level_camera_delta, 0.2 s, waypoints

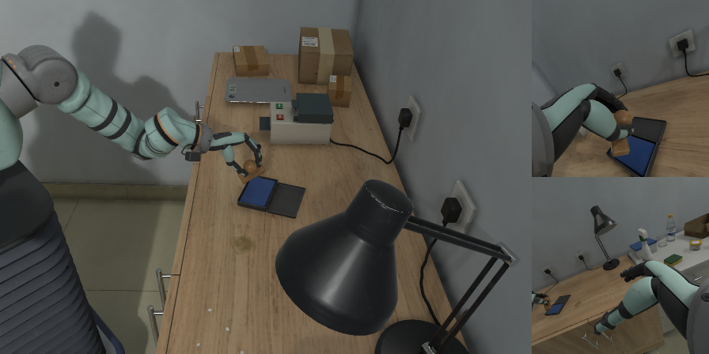R -338 419 322, 43 46 78, 85 9 -52, 81, tips 13 -10 103, 18 89 104, 3 90 105. L -8 591 767, 54 83 -12, -74 40 -54, 22, tips 11 -20 104, 17 -53 105, 3 -56 105. Camera 711, 2 63 78, 100 -4 0

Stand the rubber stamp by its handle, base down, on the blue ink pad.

R501500500500500500500 L508501522475458490486t500488497i500507498m501507498
